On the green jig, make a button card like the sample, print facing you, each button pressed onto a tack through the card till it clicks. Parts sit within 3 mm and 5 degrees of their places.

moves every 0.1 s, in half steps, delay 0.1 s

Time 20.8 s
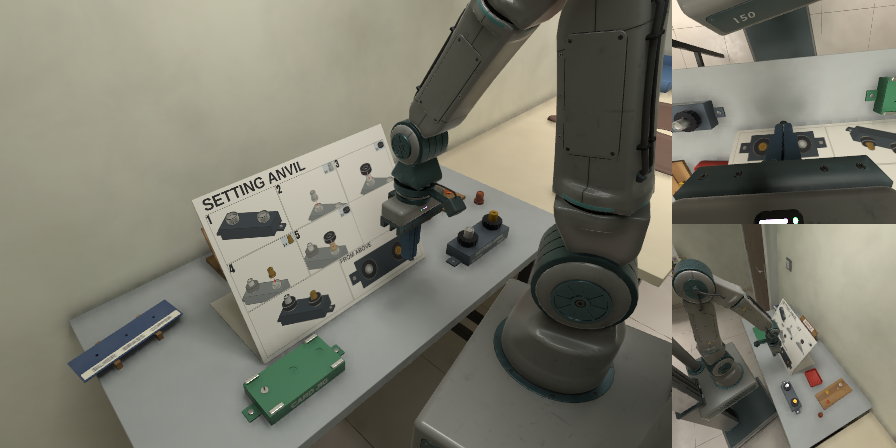C536 R530634410500600500423501436001e561503370

R417520424
R414520427
R410520429
R409520430
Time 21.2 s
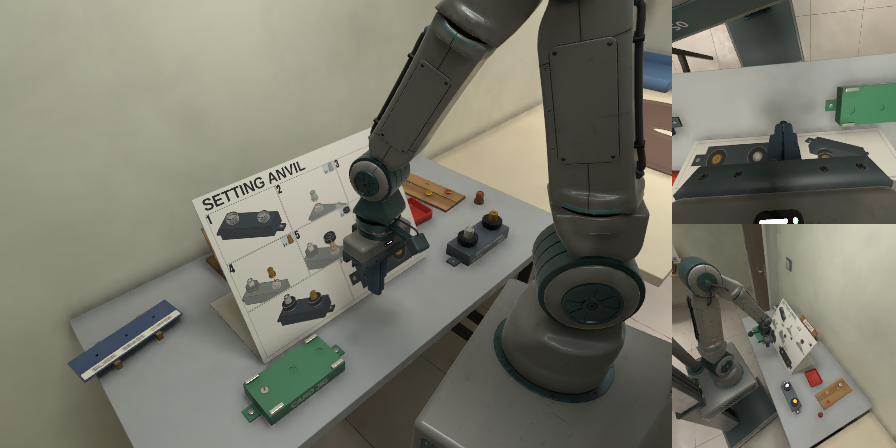C536 R513638393501600500423501436001e552505368

R410520432
R412520433
R416518437
R424518443e446526469
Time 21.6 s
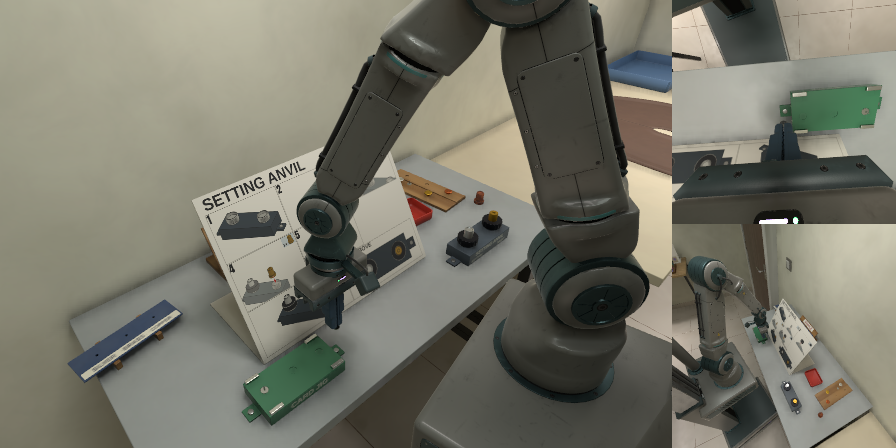C536 R494642379501600500423501436001e538509363

R439518454e454524472
R453518465
R470516479
R486514489
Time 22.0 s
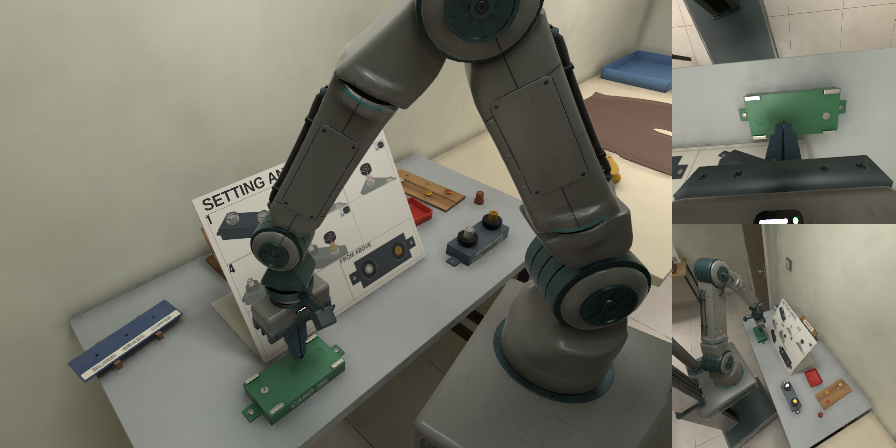C536 R481646369501600500423501436001e528514357

R496508496
hold
hold
hold
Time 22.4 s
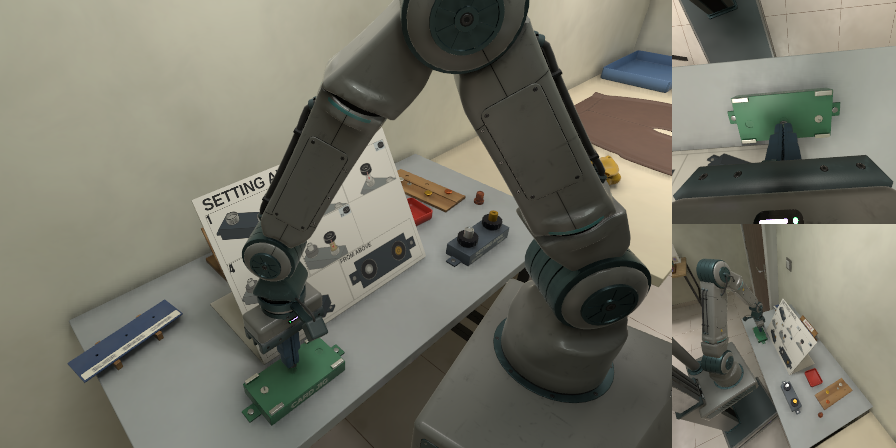C536 R479648367500600500423500436001e526516357

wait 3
R499508501
R497516503
R497518503
R500514500
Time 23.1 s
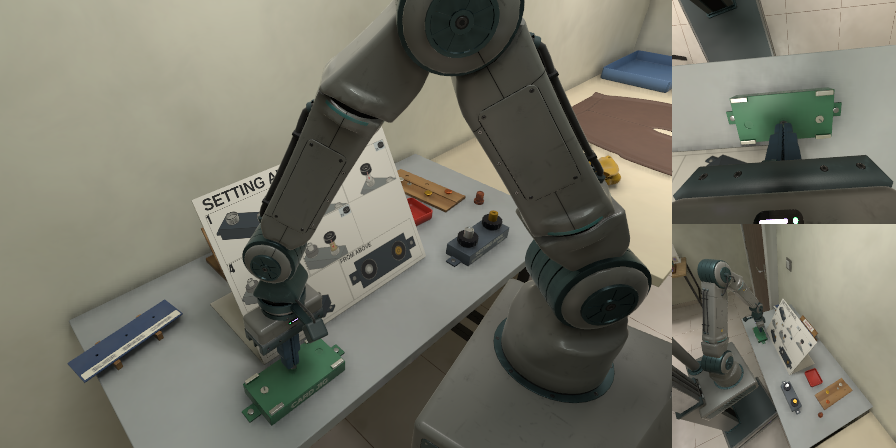C536 R479650368500600500423500436001e524517357

R500508500
R500506500
R500504500
hold
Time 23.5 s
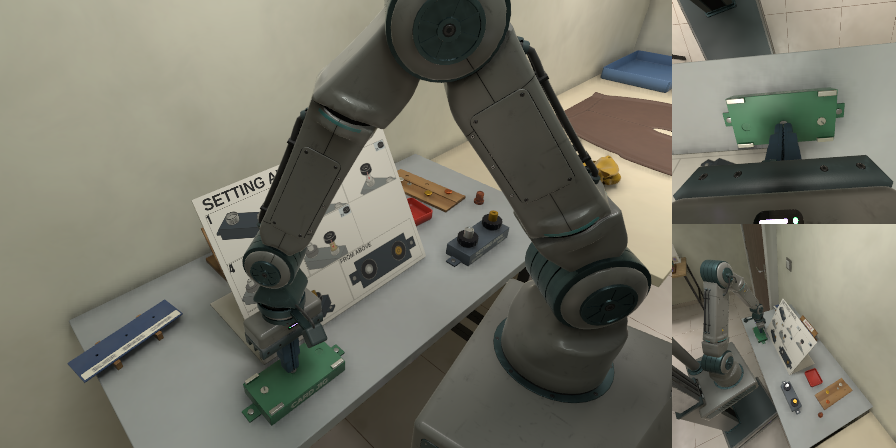C536 R478652368500600500423500436001e523518357

hold
R500502500500500500511
hold
hold
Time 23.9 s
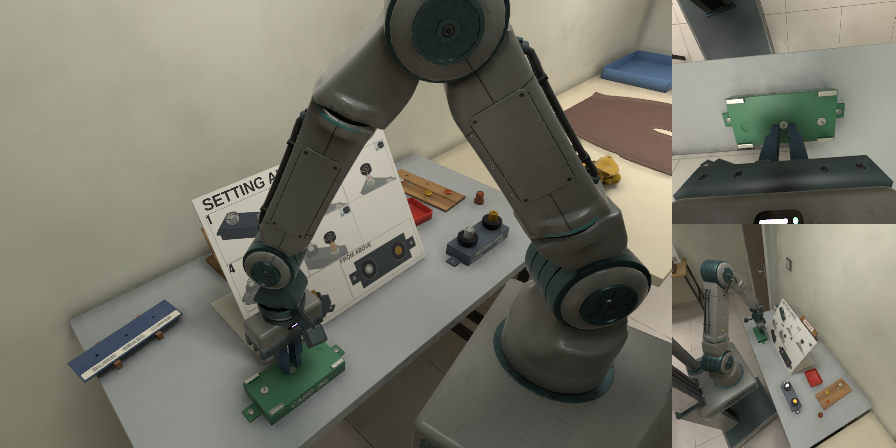C536 R478652368500600500423500436012e523518357

hold
R500496500
R500488500
R504476501
R509464506
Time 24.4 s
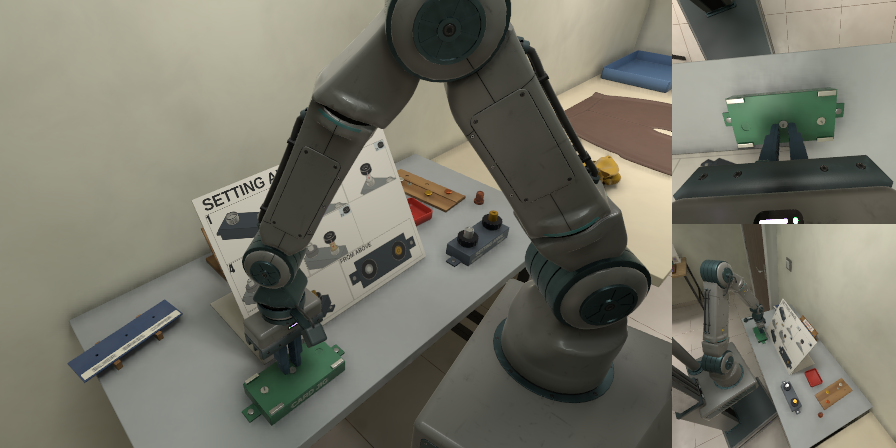C536 R478651368500600500423500436012e523518357

R526458520
R547456538
R568458553
R580464561
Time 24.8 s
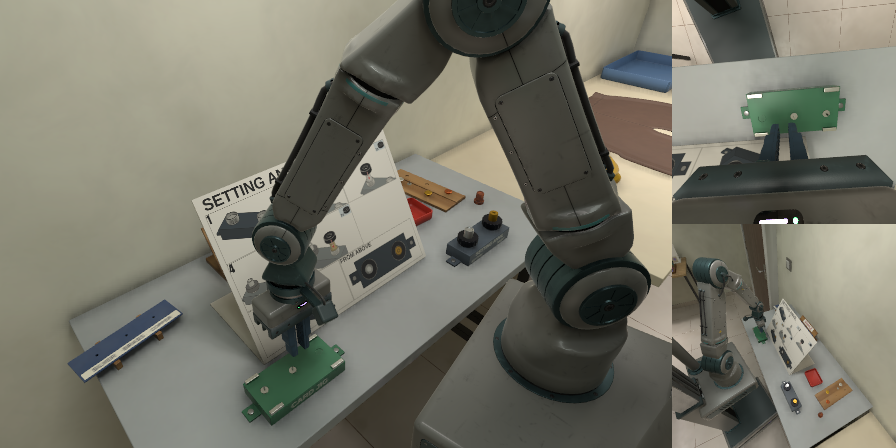C536 R484643372500600500423500436012e532512359

R587472566500498500500
R588478567
R590482568501496499500
R590484568501494499500
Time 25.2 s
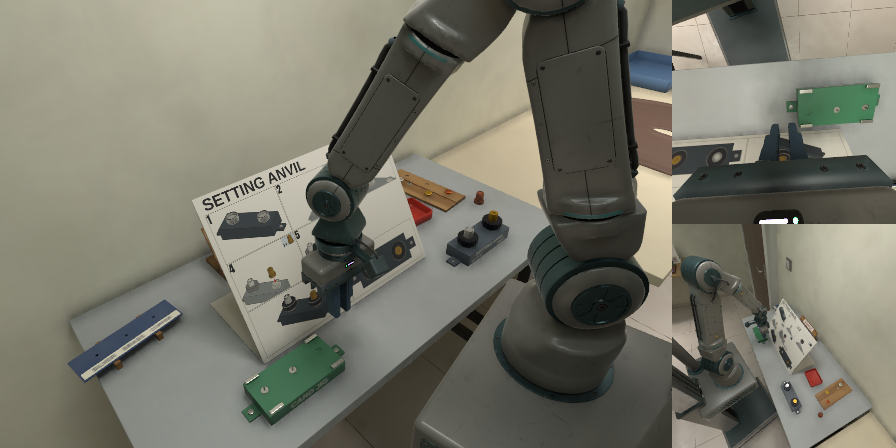C536 R502637385499600500424499435012e548506364

R588484570501492499500
R587486571501492499500
R584486574500492497500
R580486581499492499500
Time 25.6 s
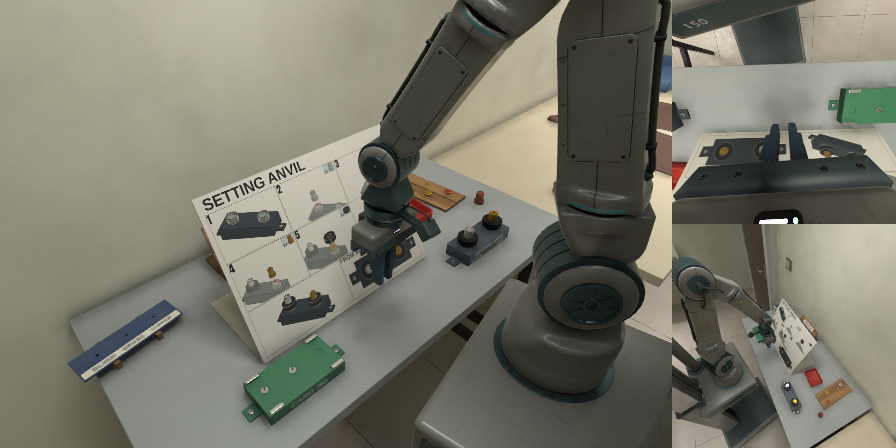C536 R520633399499600500427500431012e560503367

R573484588500492500500
R567486591501492499500
R560486596501490499500
R553486600501490499500
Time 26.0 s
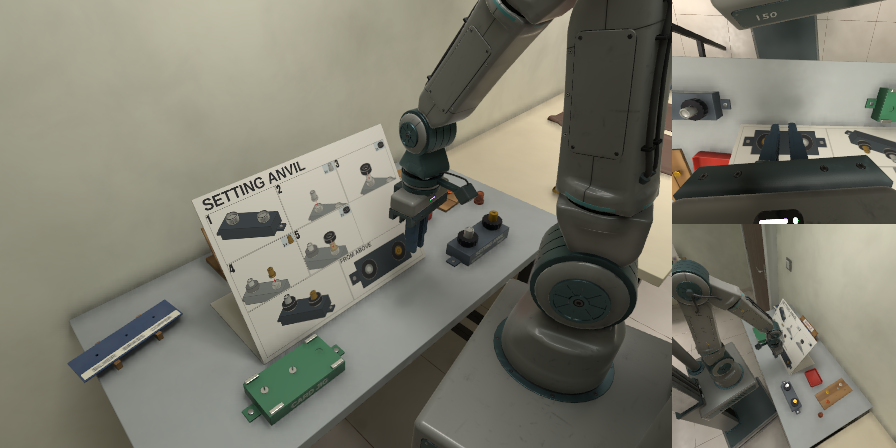C536 R536630417499600499431499427012e565502370

R546484604501492499500
R538484607501492499500
R529486610501492499500
R522486612501492499500
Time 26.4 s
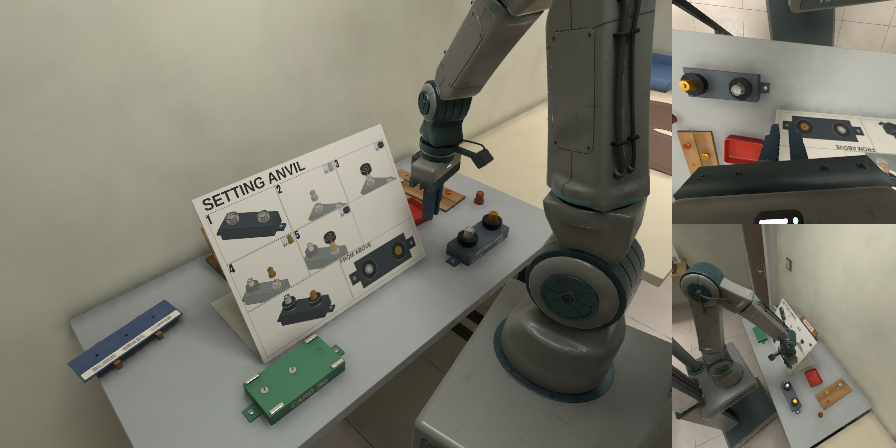C536 R546627438500600499437499423012e561505379

R515486610501492499500e465528564
R507486610500492500500e467532565
R500486612501492501500e471536570
R495488613501492501500e478540571
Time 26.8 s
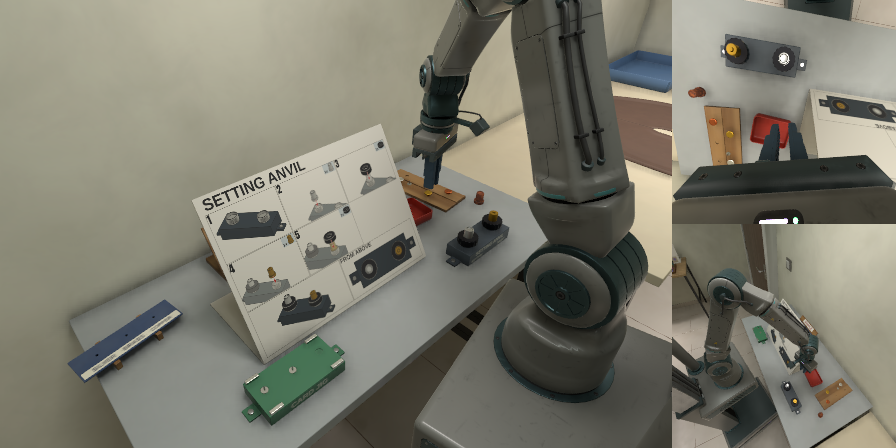C536 R550624462500600499441499419012e554511393

R494490612501492499500
R494496612501492499500
R494506612501492501500
R495520610501492501500
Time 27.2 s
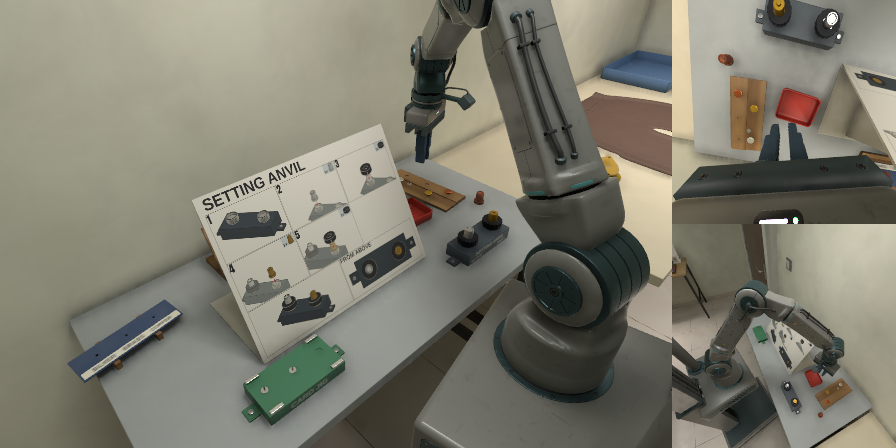C536 R549622486501600499446500416012e550520409

R494538603
R492556591
R495572571501498501500
R498582551
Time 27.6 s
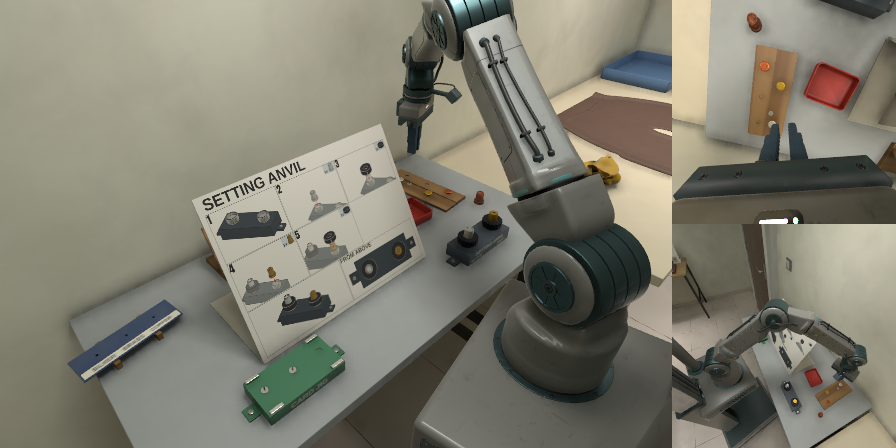C536 R548629507500600499450499414012e548536427

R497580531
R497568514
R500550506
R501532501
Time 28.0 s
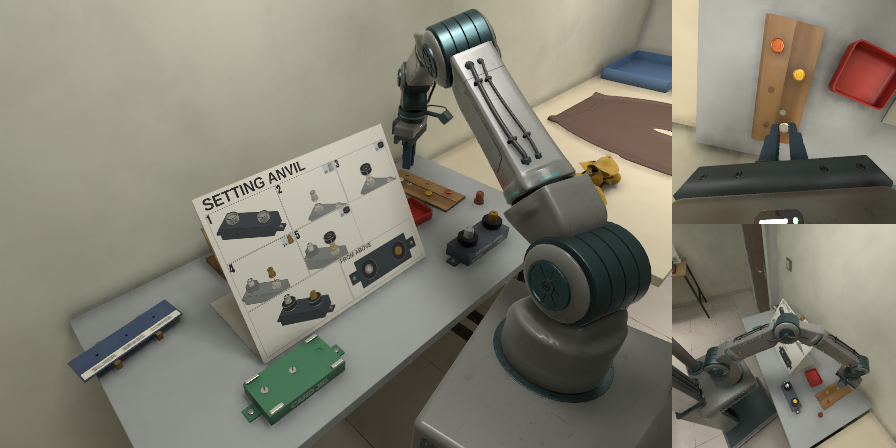C536 R547645515500600499450499413012e548548436

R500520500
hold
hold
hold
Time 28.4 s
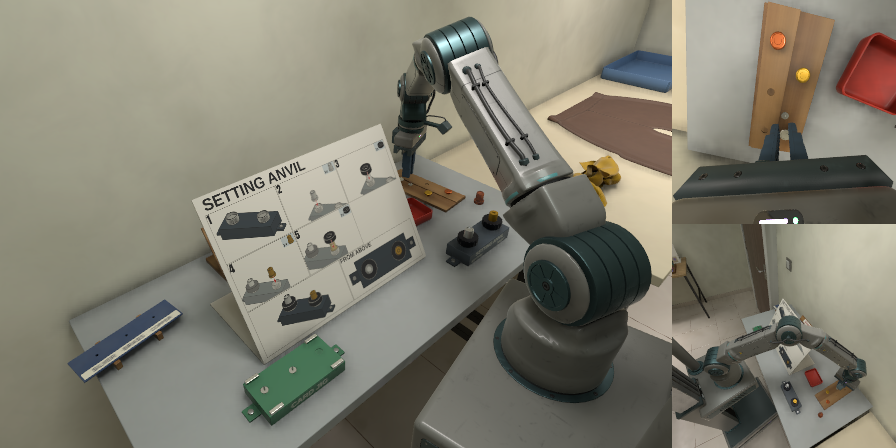C536 R548650515500600500450500413012e548551437

hold
hold
R507504487
R514510477
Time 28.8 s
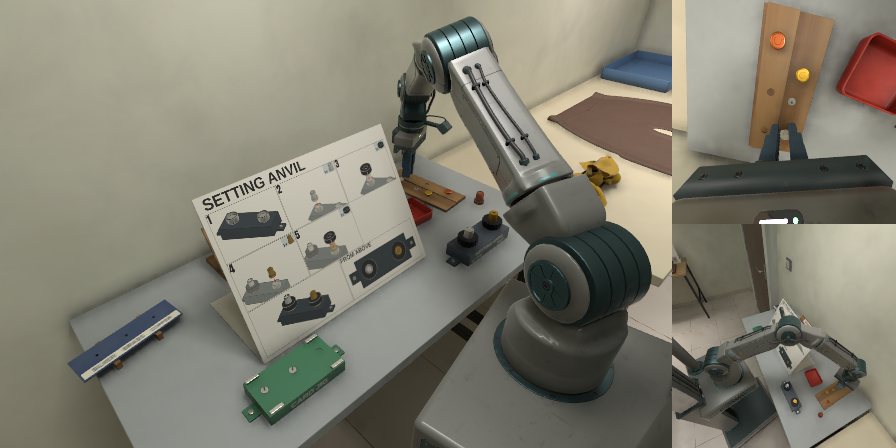C536 R548650515500600500450500413012e548551437

R513518479
R507524487e492504500
R503522494e490510502
R501516499e494508503
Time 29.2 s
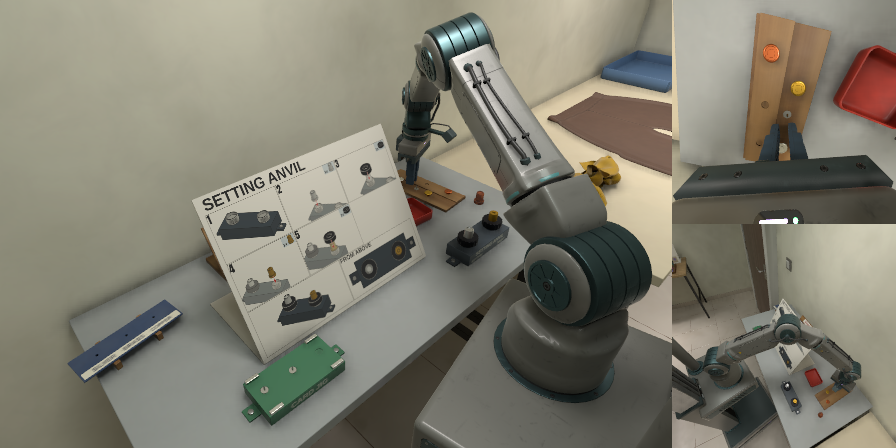C536 R550654511500600500450500413012e548549436

Re500504503
hold
hold
R500500500500500500488
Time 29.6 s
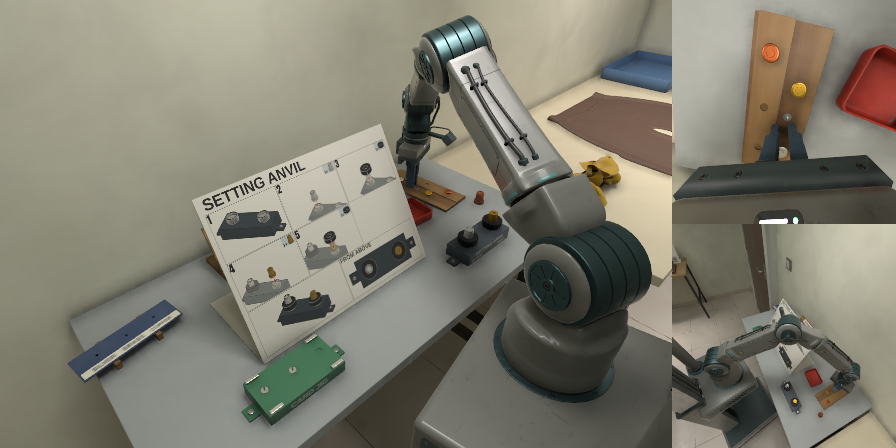C536 R550656511500600500450500413012e547550437

R500500500
hold
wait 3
R500500500500500500512
hold
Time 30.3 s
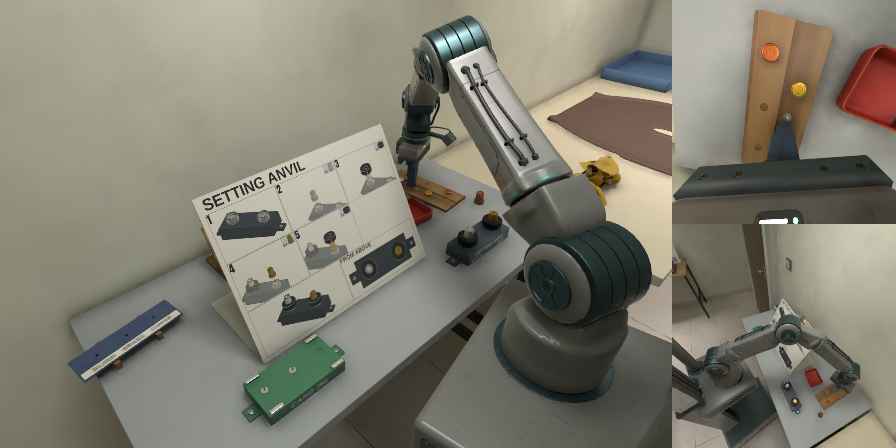C536 R550656511500600500450500413000e547550437

hold
hold
R503498494
R504498487
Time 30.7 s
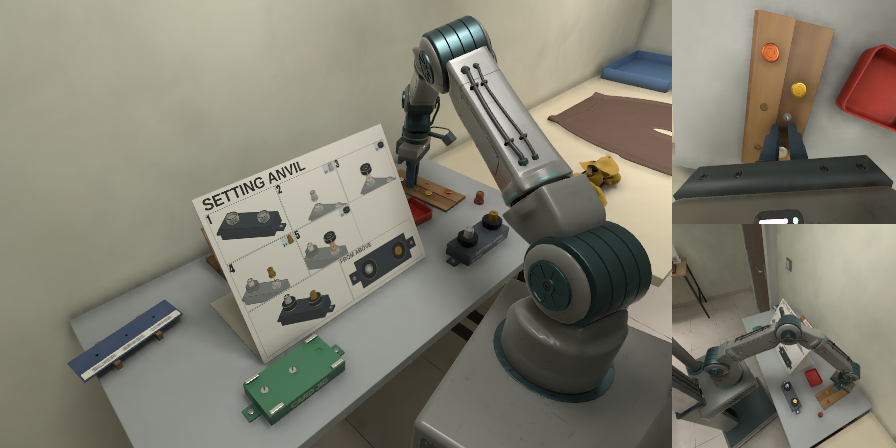C536 R550656511500600500450500413012e547550437

R505498483
R507502487
R506502494
R504500499
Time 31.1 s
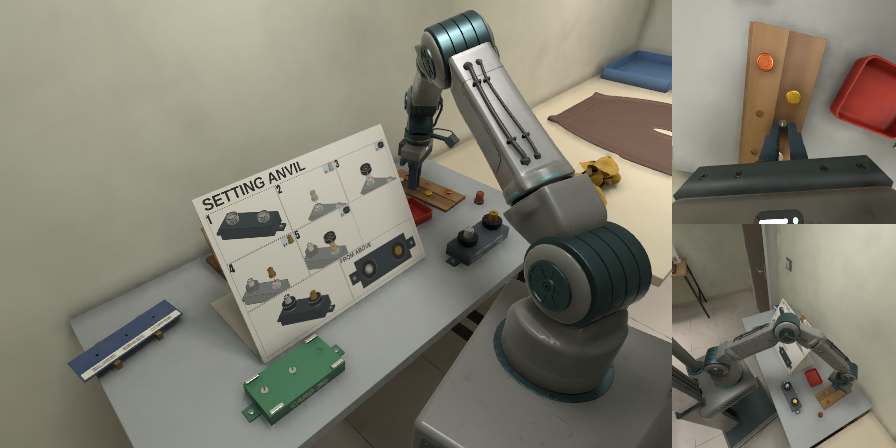C536 R551656509500600500450500413012e548548435

hold
R500500500500500500488
R500500500
hold
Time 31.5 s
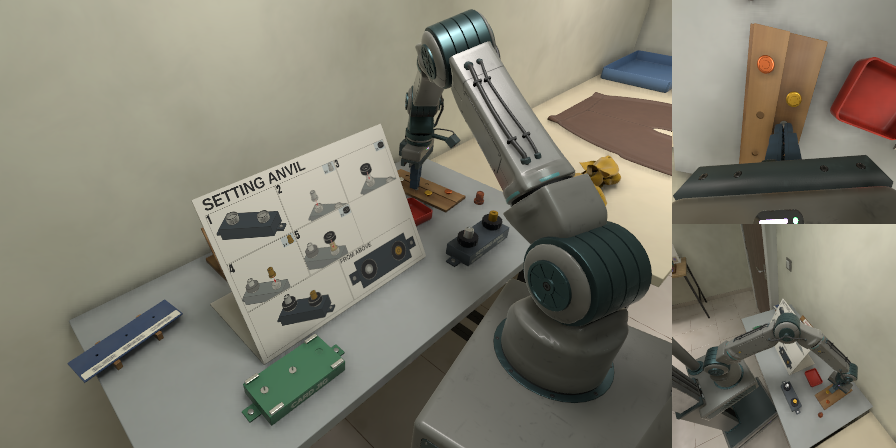C536 R552656508500600500450500413001e548548435

hold
R500490500
R500478500
R500458497
R500442492
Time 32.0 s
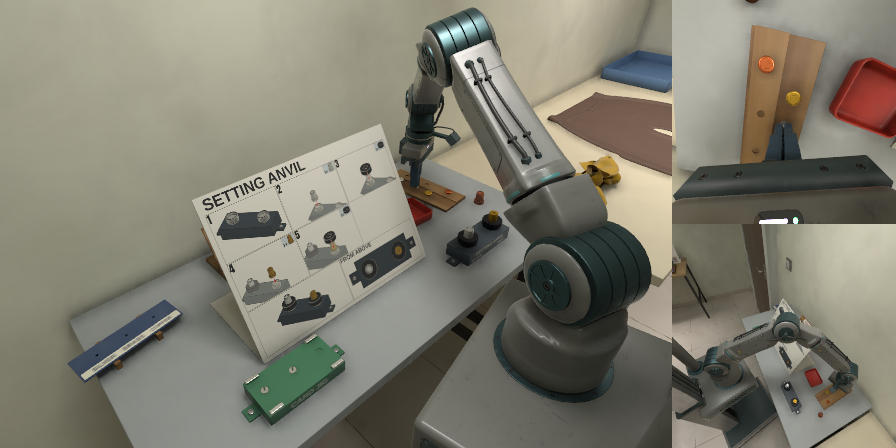C536 R552653508500600500450500413001e548547435

R501424479
R500416463
R498422439
R499436421
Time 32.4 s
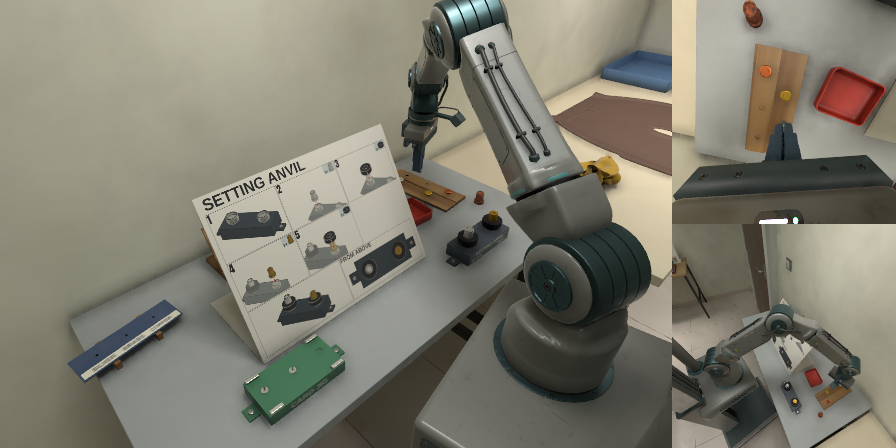C536 R552639504499600500450500413001e549536427

R499454407
R499472398499500499500
R499490393
R499500390
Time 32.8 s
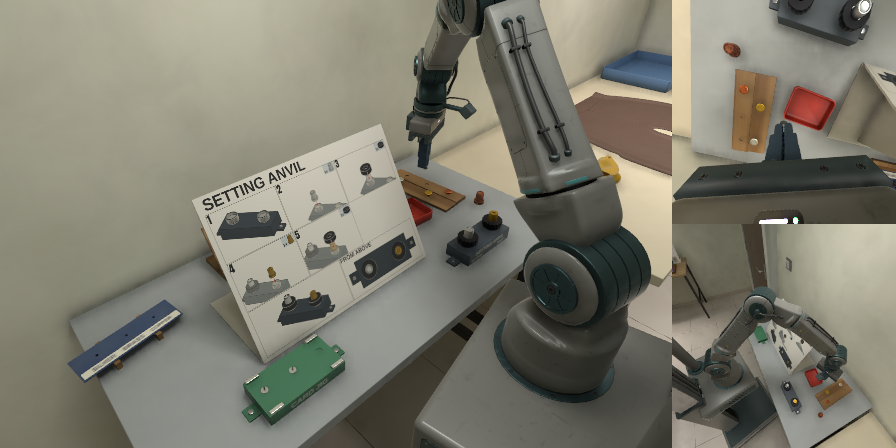C536 R551628485500600500450500413001e551521411

R499508390499498499500
R495514391
R490516393
R485516393
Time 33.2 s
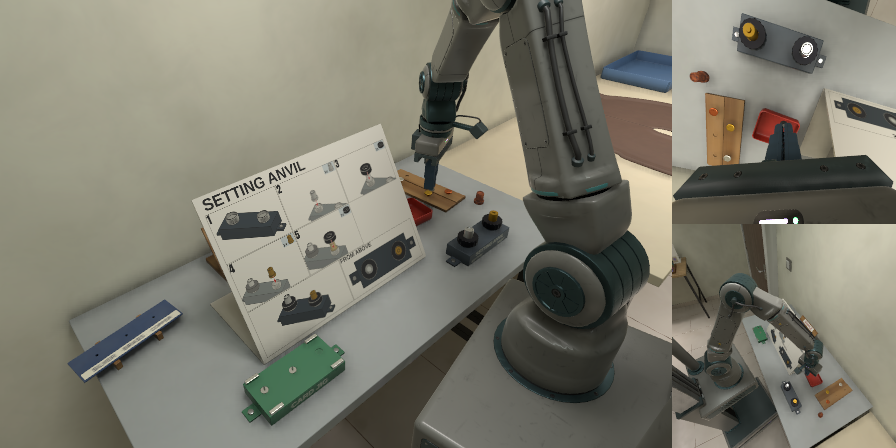C536 R551630462500600500451500413001e554512397

R478516394500498500500
R471516396
R464518397
R458518400
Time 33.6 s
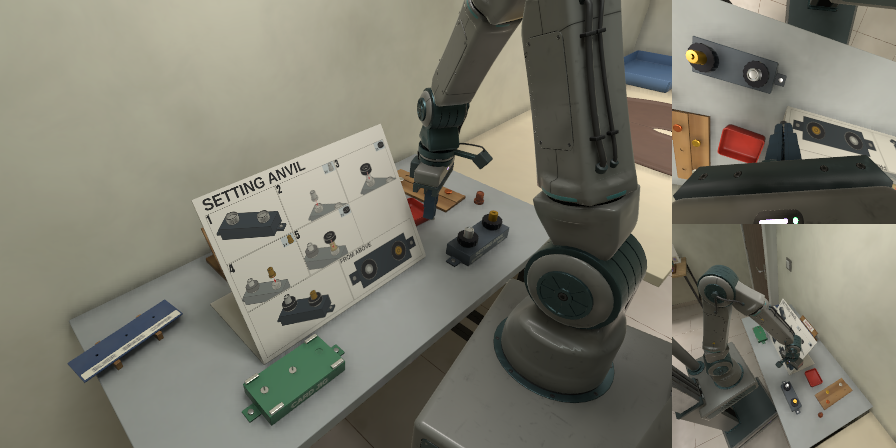C536 R546633440500600501452501412001e557507384

R450516406
R444516409499498501500
R437518413
R431516416
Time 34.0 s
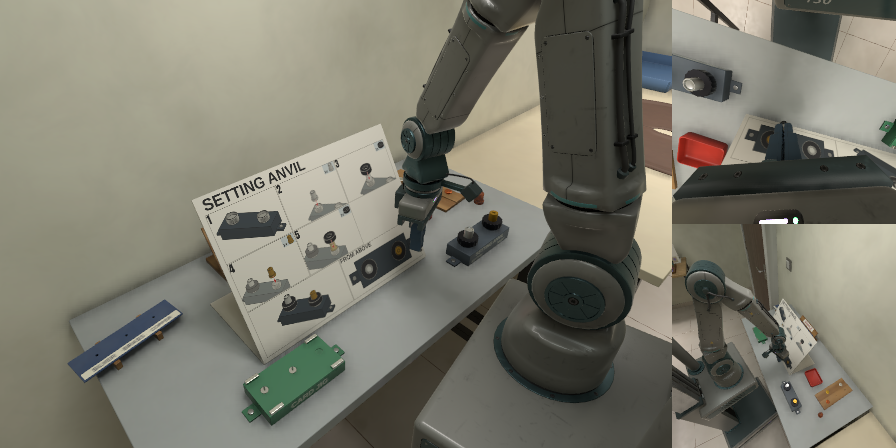C536 R536637419500600501452501412001e558505376

R426516419
R421516423e457508475
R419516429e450512474
R416514429499498501500
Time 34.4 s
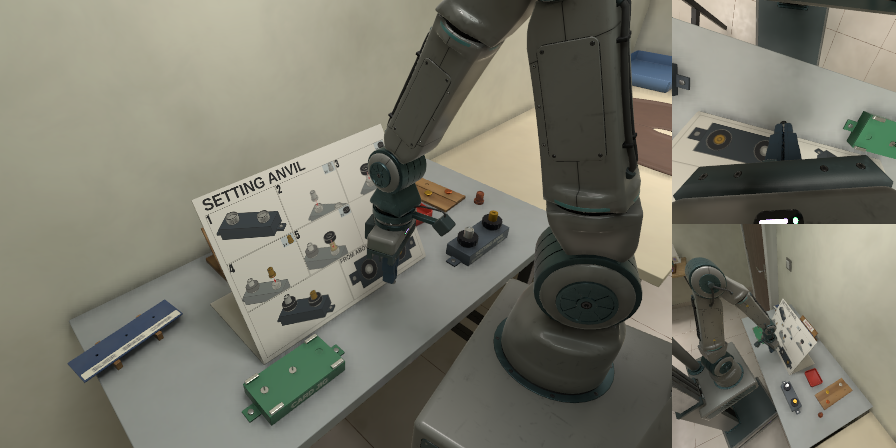C536 R520640402500600501452501412001e551505371

R417514430
R419516432
R424516434
R432514441
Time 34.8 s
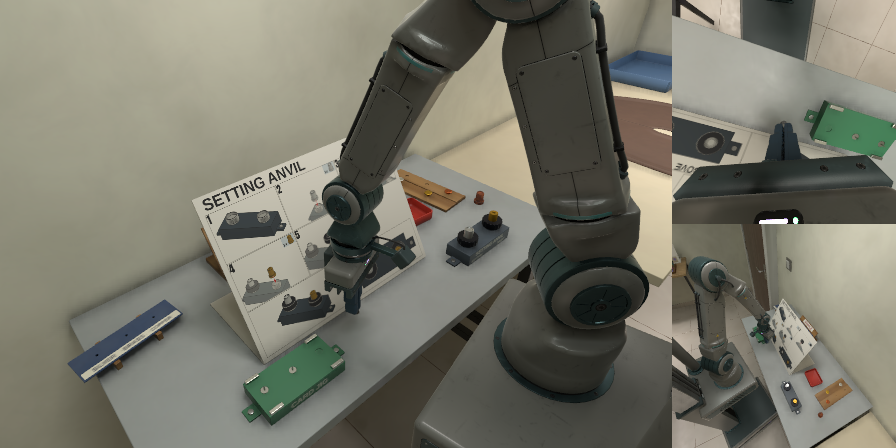C536 R503644388500600500453500412001e540509365

R446512452
R457512464
R473512479
R486512489
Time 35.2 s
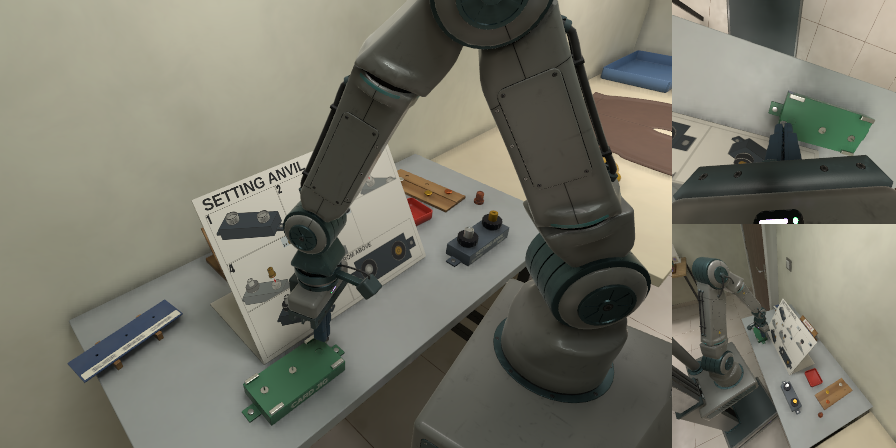C536 R491647377500600500453500412001e532512360

hold
hold
hold
hold
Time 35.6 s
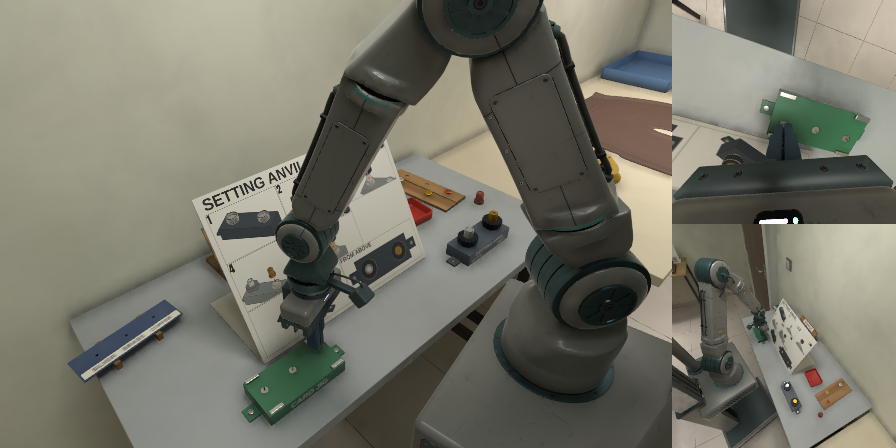C536 R489648376500600500453500412001e530513359

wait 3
R500510500
R499518501
R499518501
R500512500
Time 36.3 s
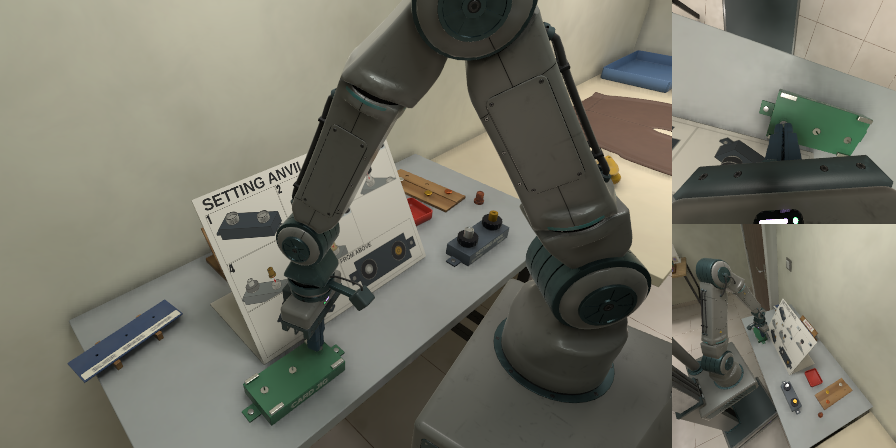C536 R489650376500600500453500412001e528514360

R500508500
R500508500
hold
hold
